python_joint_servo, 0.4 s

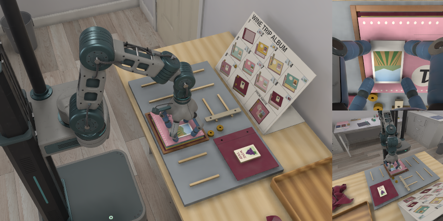R joints 81 -70 7 119 0 53 -57, 401 -225 65, 0 0 -100, 70 72 0, 77, tips 0 -48 158, 48 0 157, 0 48 158, -48 0 157. Torso joints 503. Base. Camera 59 -1006 1111, 23 63 -74, 94 -35 0
arm.servo_j([1.412, -1.222, 0.131, 2.085, 0.001, 0.923, -0.989])
arm.gripper.move(0.077)
arm.move_thumb(0.000, -0.048, 0.158)
arm.move_index(0.048, 0.000, 0.157)
arm.move_middle(0.000, 0.048, 0.158)
arm.move_ring(-0.048, 0.000, 0.157)
torso.move(0.503)
base.move(0.000, 0.000, 0.000)

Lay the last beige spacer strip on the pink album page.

arm.servo_j([1.457, -1.273, -0.007, 2.150, -0.006, 0.865, -0.978])
arm.move_index(0.048, 0.000, 0.158)
arm.move_ring(-0.049, 0.000, 0.158)
